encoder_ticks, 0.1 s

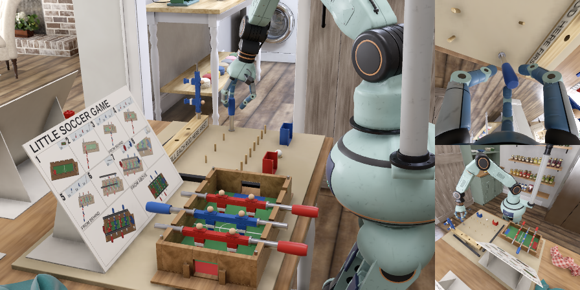R joints 44 44 96 28 29 -65, 443 -371 114, 26 0 -97, 97 -4 26, 44, tips 0 -30 146, 26 15 147, -26 15 146. Torso joints 315. Base. Camera 38 1245 661, 25 -89 -39, -96 -27 -2
2544,2544,3143,2371,2374,1307,44,0,-30,146,26,15,147,-26,15,146,315,0,0,2048

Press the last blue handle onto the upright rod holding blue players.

2538,2570,3134,2390,2357,1292,36,0,-25,146,23,13,147,-23,13,146,315,0,0,2048
